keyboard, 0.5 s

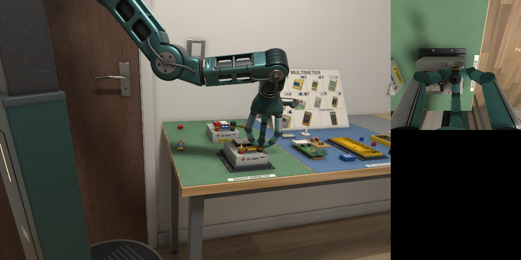R 214 268 650, -1 100 0, -29 -1 -96, 19, tips 0 -19 152, 14 8 152, -16 9 151. Base. Camera 352, 1 34 94, 100 -3 0

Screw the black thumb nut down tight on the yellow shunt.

> w1 e58 x14 thumb 0 -12 5 index 13 7 7 middle -12 7 7
